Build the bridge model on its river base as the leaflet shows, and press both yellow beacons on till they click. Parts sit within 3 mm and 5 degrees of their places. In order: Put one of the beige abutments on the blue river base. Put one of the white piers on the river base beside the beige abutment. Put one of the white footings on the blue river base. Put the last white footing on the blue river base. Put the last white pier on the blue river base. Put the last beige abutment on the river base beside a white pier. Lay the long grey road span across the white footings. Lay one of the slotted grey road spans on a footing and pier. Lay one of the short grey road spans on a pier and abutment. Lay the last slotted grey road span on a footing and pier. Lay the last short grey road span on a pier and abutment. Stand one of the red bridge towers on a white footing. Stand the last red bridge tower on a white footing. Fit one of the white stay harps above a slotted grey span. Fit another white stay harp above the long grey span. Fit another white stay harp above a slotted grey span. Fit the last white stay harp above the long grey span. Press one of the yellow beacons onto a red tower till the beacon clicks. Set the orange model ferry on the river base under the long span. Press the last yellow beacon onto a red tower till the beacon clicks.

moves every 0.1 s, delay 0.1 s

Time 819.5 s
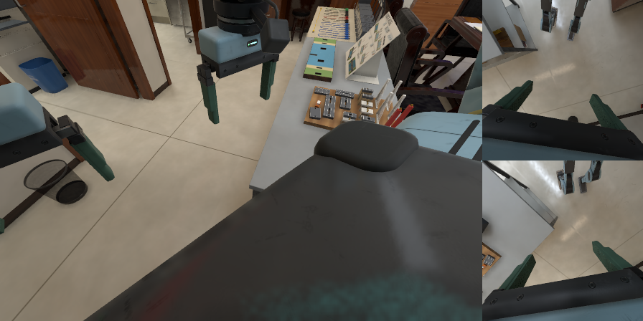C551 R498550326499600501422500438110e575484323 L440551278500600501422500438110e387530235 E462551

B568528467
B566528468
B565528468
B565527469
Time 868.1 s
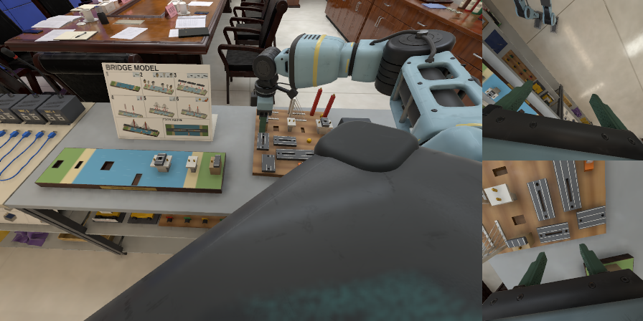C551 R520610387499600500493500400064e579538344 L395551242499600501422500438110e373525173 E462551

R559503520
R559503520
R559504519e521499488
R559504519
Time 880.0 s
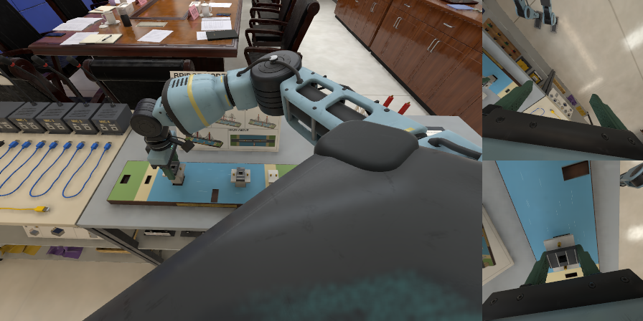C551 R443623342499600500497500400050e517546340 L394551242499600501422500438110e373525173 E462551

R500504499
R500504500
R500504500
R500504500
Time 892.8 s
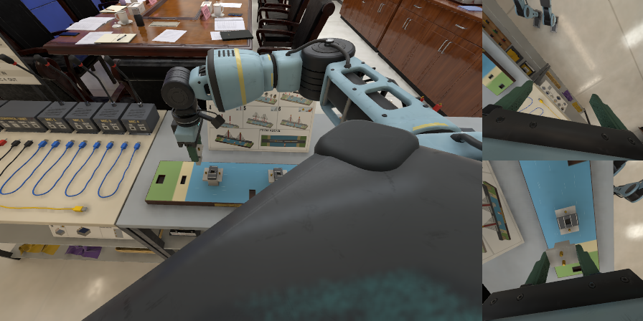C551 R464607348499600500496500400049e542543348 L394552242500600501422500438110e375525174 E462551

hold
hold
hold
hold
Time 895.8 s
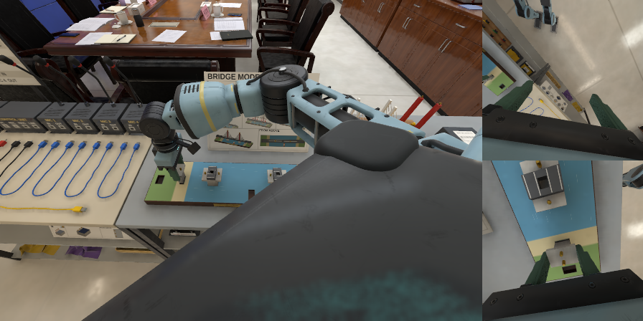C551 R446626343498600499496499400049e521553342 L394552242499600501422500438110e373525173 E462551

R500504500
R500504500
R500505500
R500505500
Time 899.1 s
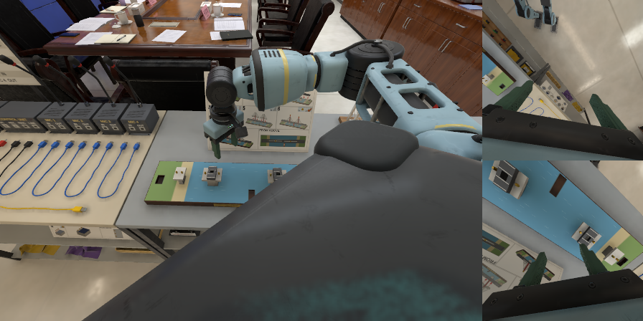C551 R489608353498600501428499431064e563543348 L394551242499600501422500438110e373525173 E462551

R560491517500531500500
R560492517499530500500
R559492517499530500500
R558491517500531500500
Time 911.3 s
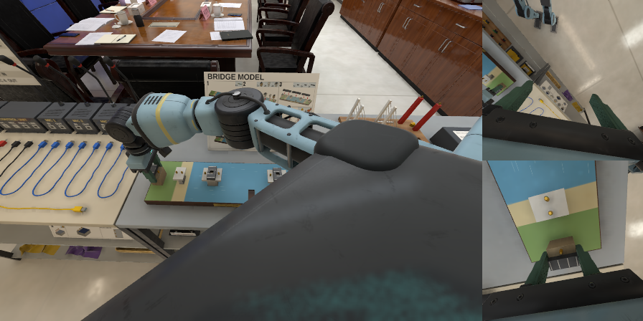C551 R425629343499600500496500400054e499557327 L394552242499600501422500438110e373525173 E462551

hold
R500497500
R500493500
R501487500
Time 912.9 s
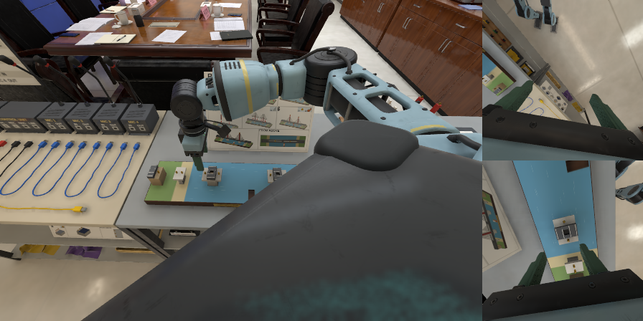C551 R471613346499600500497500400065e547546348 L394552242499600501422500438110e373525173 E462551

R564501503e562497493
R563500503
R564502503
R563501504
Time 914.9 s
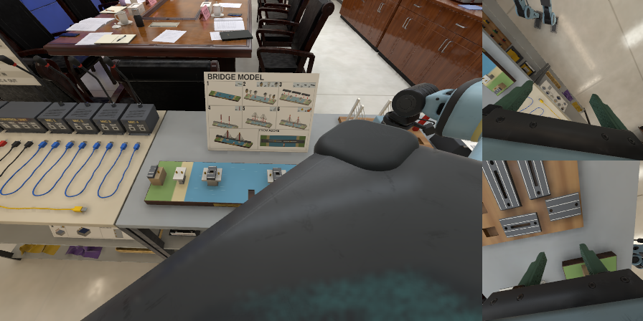C551 R610619355499600500496500400065e634539286 L394552242499600501422500438110e373525173 E462551

R562510504e501504496
R562509504e500507502
R562510504
R558510504
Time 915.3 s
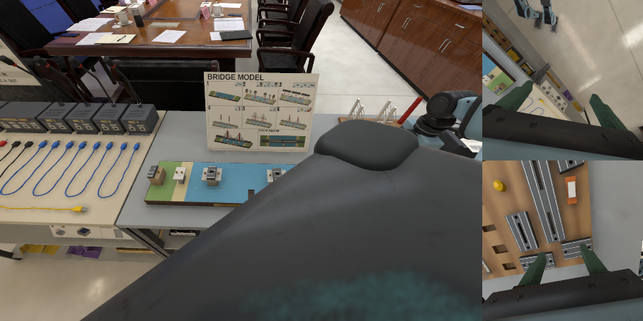C551 R638623356499600500496500400065e634542284 L394552242499600501422500438110e373525173 E462551

R549512504
R537512503
R525511503
R515510502
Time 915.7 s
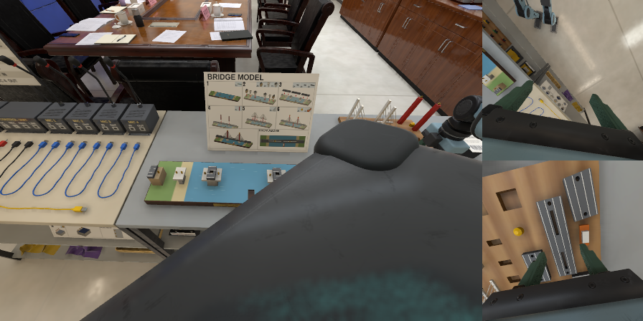C551 R660628357499600500496500400065e632546291 L394552242499600501422500438110e373525173 E462551

R508509501
R505506501
hold
hold
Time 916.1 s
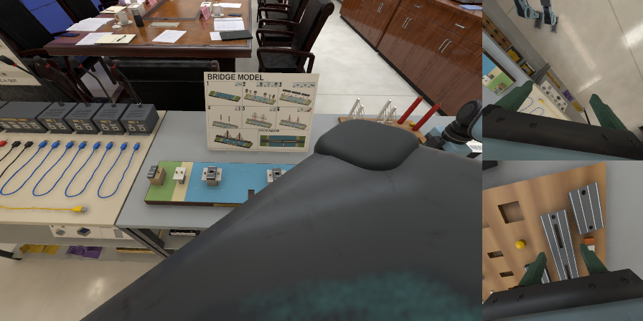C551 R664632358499600501496501400065e630548295 L394552242499600501422500438110e373525173 E462551

R500500500
hold
R500502500
R501505501
R501508502
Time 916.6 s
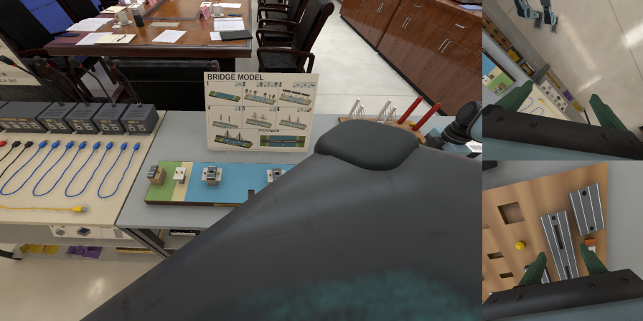C551 R665633358500600501496501400065e630549295 L394552243499600501422500438110e373525173 E462551

R500511501501500500500
R500512501
R501510500
R500507500
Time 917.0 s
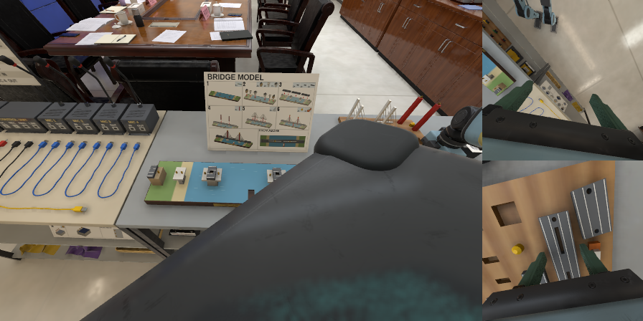C551 R665638359499600501496501400065e629551297 L394552243499600501422500438110e373525173 E462551

R500505500
R500504500
hold
hold
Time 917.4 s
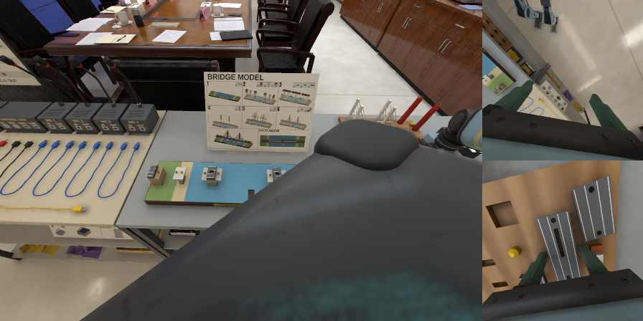C551 R665640358500600501496501400065e629552298 L394552243499600501422500438110e373525173 E462551

hold
R500500500500500500460
R500500500500500500460
R500500500500500500460
R500500500500500500490
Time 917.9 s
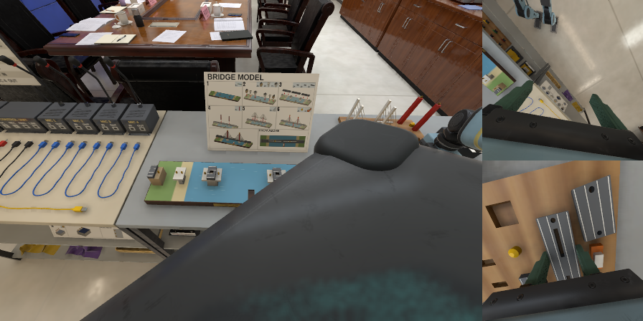C551 R665640358500600502496501400050e629552298 L394552242499600501422500438110e373525173 E462551

R500500500500500500490
R500500500500500500490
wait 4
R499495500
R499490500
R498485499
R496480499
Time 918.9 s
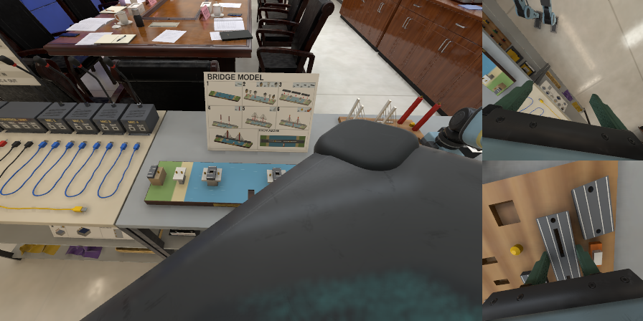C551 R665638359500600502496502400050e629551297 L394552242499600501422500438110e373525173 E462551

R489475498
R479473497499500500500
R464476496
R451481495e506488477
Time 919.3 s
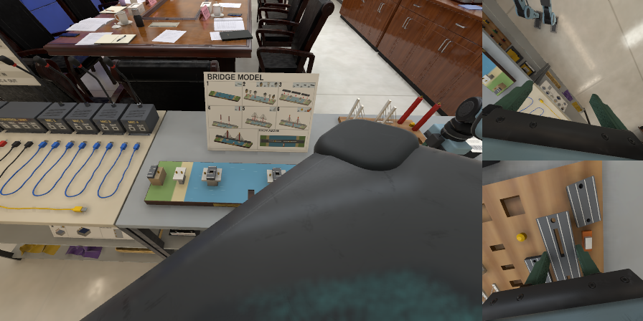C551 R659627358500600501496501400050e632545291 L394552243499600501422500438110e373525173 E462551

R443485493
R439487493
R438488493
R437489493499500501500e500495499
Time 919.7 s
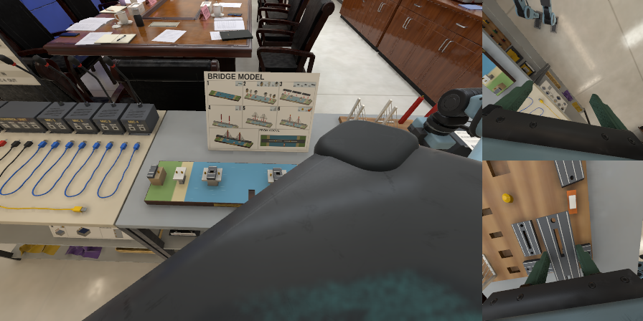C551 R636619355501600501496501400050e635538282 L394551242499600501422500438110e373525173 E462551

R436491493e499499505
R437493493e498500510
R437495493e497501515
R437497493e495503521
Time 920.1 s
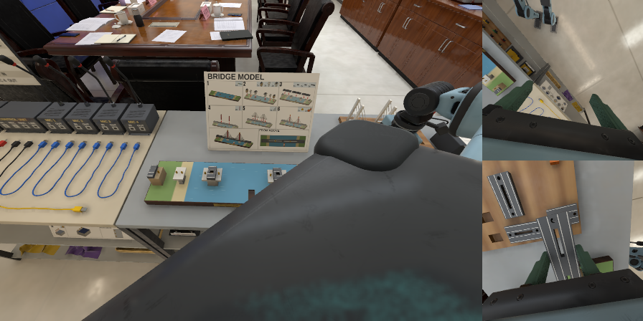C551 R608615352500600501496501400050e634537283 L394552242499600501422500438110e373525173 E462551

R436497493e492504528
R437498493499500500500e489504534
R437499493e485506539
R437500493e481508542
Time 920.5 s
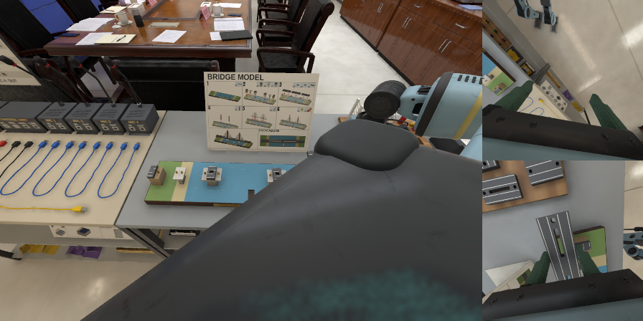C551 R580614349500600500496500400050e631538295 L394552242499600501422500438110e373525173 E462551

R437500493
R438501493500499500500
R438501493
R437502493
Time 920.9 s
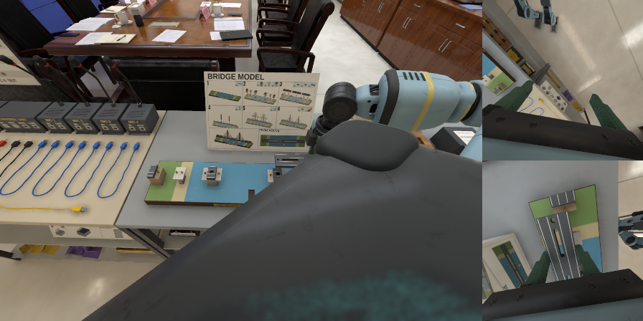C551 R552614345501600500496500400050e620541315 L394551242499600501422500438110e373525173 E462551

R437502493
R438503494e448507541
R445505494e450505533
R455507495
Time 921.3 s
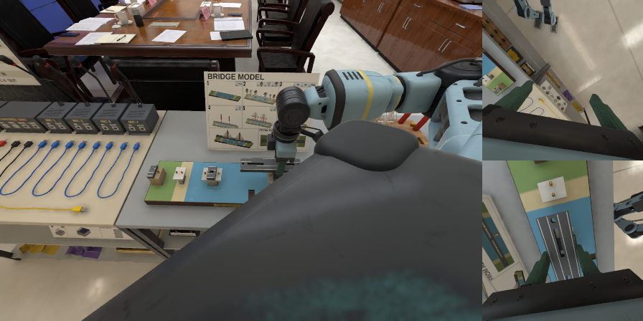C551 R524616342501600500497500400050e599545335 L394552242499600501422500438110e373525173 E462551

R469509496
R481510498
R488508499
R493506499
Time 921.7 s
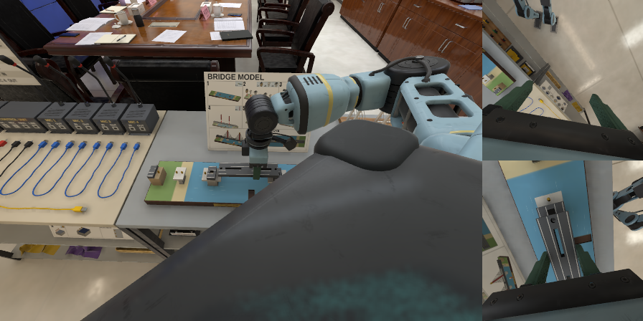C551 R509620340500600499497499400050e584548342 L394552242499600501422500438110e373525173 E462551

R496503500
R499501500
hold
hold
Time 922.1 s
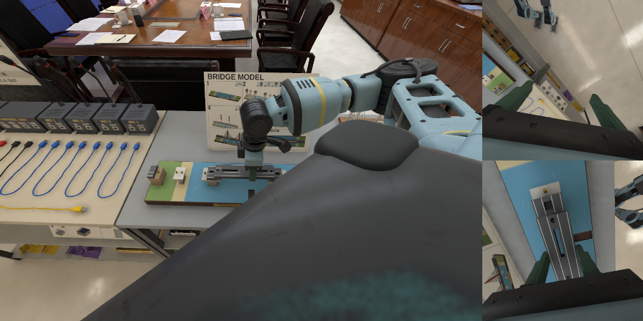C551 R507622340500600500497500400050e582549343 L394552242499600501422500438110e373525173 E462551

hold
R500501502
R500502504501500501500
R500503503
R500504501
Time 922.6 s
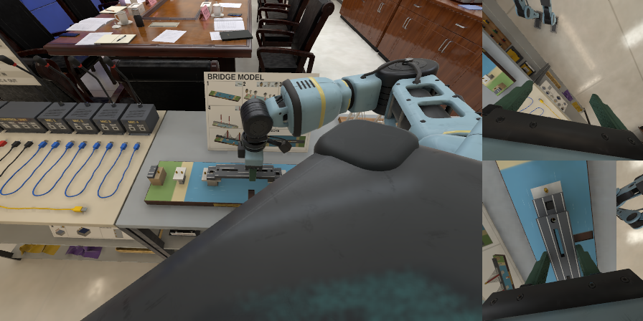C551 R507622341500600500497500400050e582550343 L394552242499600501422500438110e373525173 E462551

R500504500
R500504500
R500506499
R500500500500500500500
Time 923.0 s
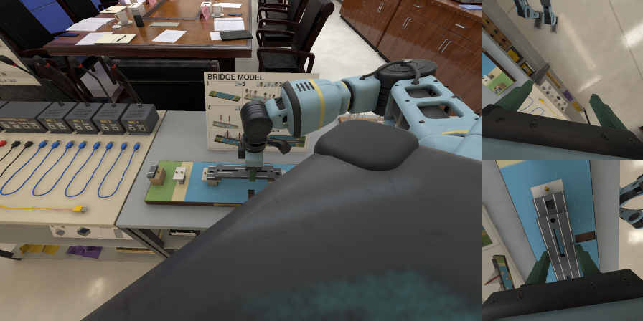C551 R507623341500600501497501400050e582550343 L394552242499600501422500438110e373525173 E462551

hold
R500498500
hold
hold
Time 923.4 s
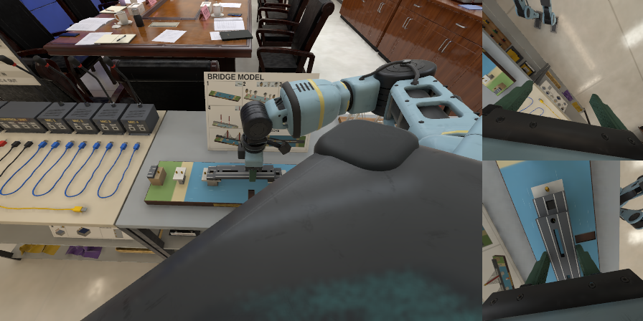C551 R507624341500600501497501400050e582550343 L394552242499600501422500438110e373525173 E462551

hold
hold
R500501500500500501500
R500502500
R500503499
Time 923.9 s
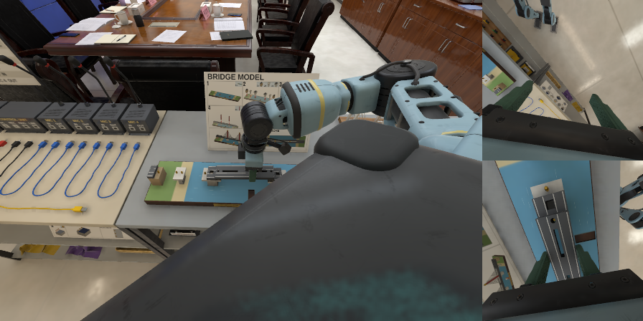C551 R507624341499600501496501400050e582550343 L394552242499600501422500438110e373525173 E462551

R500503499
R500503499
R500503500
R500503499
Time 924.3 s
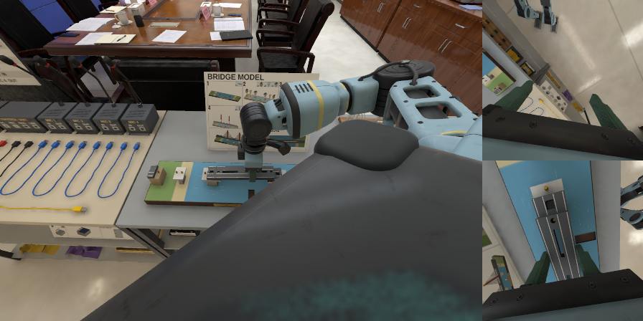C551 R507624341500600501497501400050e581550343 L394552242499600501422500438110e373525173 E462551

hold
hold
R500503500
R500503500499499501500
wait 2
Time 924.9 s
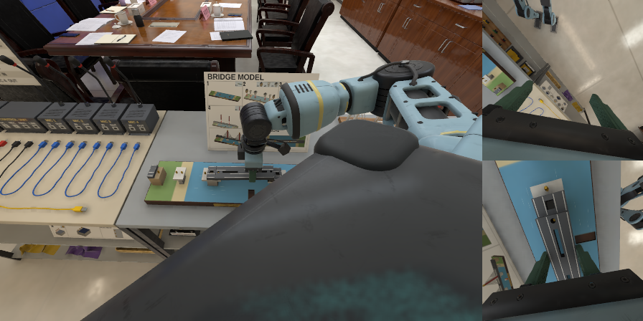C551 R507624341500600501497501400050e581551343 L394552242499600501422500438110e373525173 E462551

R500503499500499501500
R499503500
R499503501
R501503501
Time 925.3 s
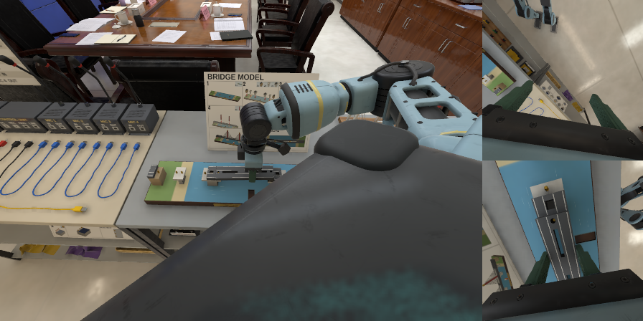C551 R507624341500600501497501400050e581551343 L394552242499600501422500438110e373525173 E462551

hold
hold
R501501499
R501502499500500500500
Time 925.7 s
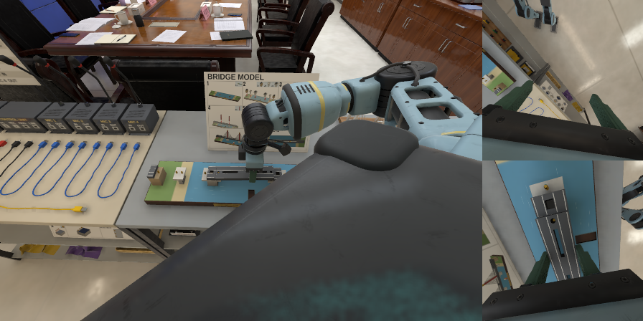C551 R507625341498600501498501400050e582551343 L394552242499600501422500438110e373525173 E462551

R501503500500500501500
R501503500500500501500
R500502500500500501500
R499502500500500501500
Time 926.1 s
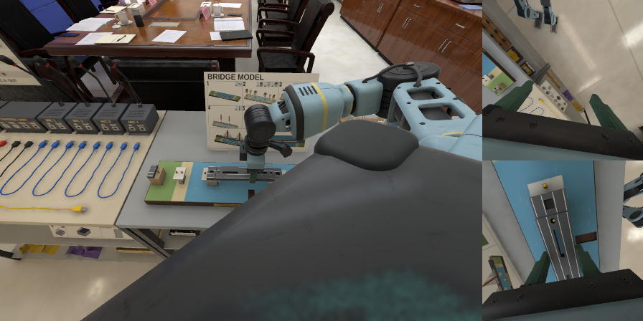C551 R507626341496600501497501400050e584551342 L394552242499600501422500438110e373525173 E462551

R499502500500501501500
R500502500500501501500
R500502500500500501500
R499503500
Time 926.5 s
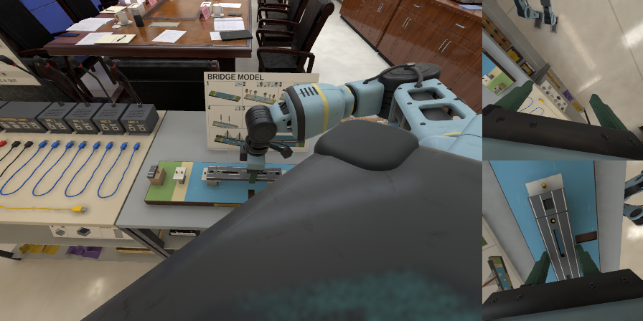C551 R507626341494600501497501400050e584551342 L394552242499600501422500438110e373525173 E462551

hold
R500504500500500500500
hold
R500504500500500499500
hold
R501504500499500499500
R500500500500500500500
hold
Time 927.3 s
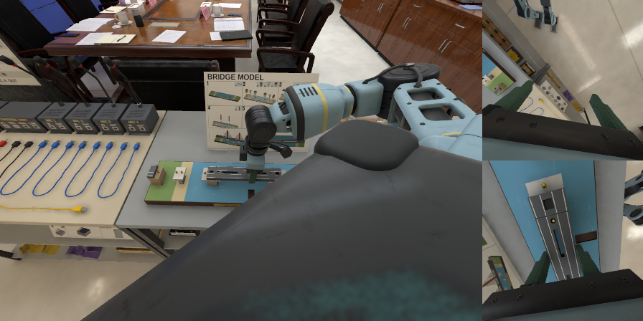C551 R507626342494600501497501400050e584551342 L394552242499600501422500438110e373525173 E462551

hold
hold
hold
R500500500500500500515
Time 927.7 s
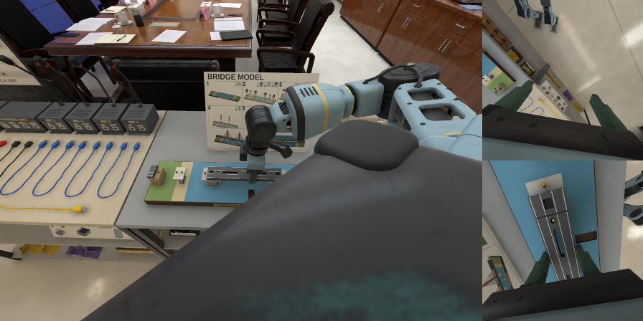C551 R507626341494600501497501400050e584551342 L394552242499600501422500438110e373525173 E462551

hold
hold
hold
hold
R500496501
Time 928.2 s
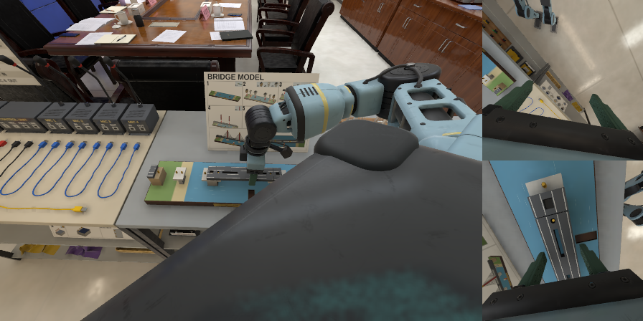C551 R507626341494600501497501400065e584551342 L394552242499600501422500438110e373525173 E462551

R501490501
R502485501500501500500
R504481501500502500500
R512477504500505500500
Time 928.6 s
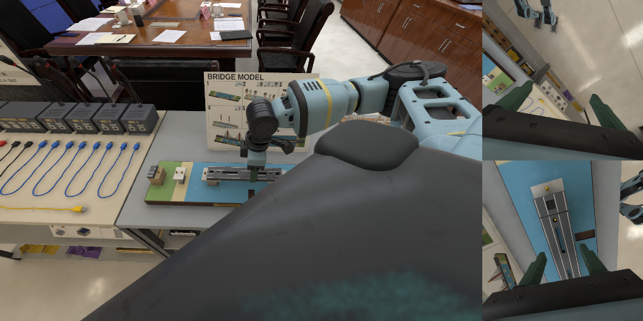C551 R507621342494600501496501400065e585550342 L394552242499600501422500438110e373525173 E462551

R523477507500509500500
R541485513499516500500
R555494517499522500500
R561500518499525500500
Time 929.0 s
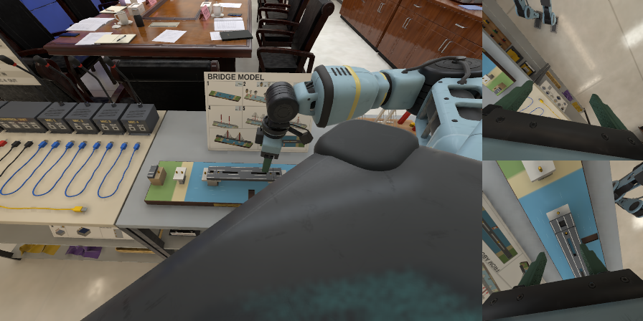C551 R521613346494600502477500403065e597546336 L394552242499600501422500438110e373525173 E462551

R561502519499526500500
R562504519499526500500
R562505519499525499500
R562506519499524499500e525495468
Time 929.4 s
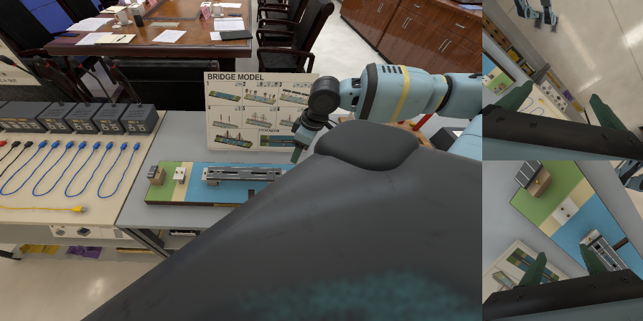C551 R549614355495600503441499419065e616542320 L394552242499600501422500438110e373525173 E462551

R561507519499525499500
R561508520499525499500
R562510519499525499500
R562510519499525499500
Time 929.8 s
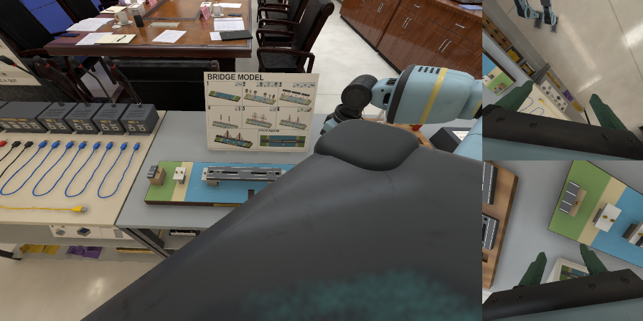C551 R576618364496600502415498447065e625539308 L394552242499600501422500438110e373525173 E462551

R561511519499525499500e505499490
R561512519499524499500e502502496
R559512519499524499500e500504500
R552513517500521499500
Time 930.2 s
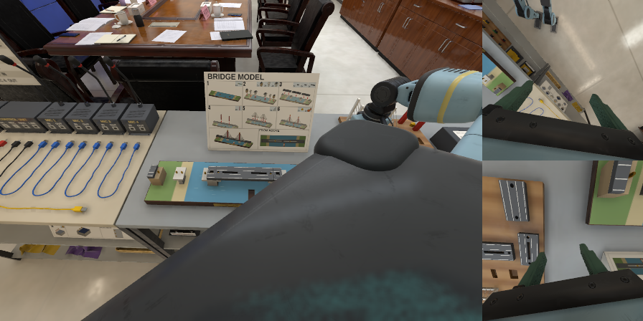C551 R604622372498600501402498482065e627539303 L394552242499600501422500438110e373525173 E462551

R543515514500517498500
R530515509499512498500
R518513506500508499500
R511510503500504500500
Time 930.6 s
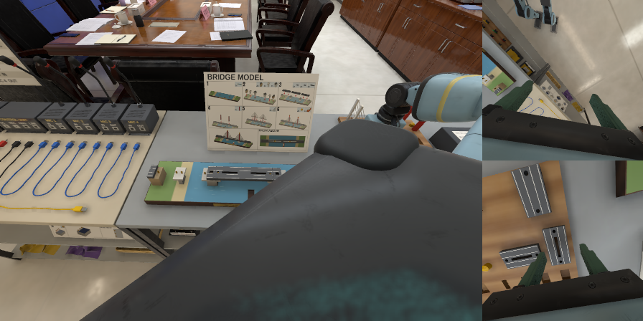C551 R620629377499600500400499506065e625541307 L394552243499600501422500438110e373525173 E462551

R506507502500502500500
R503504501
hold
hold
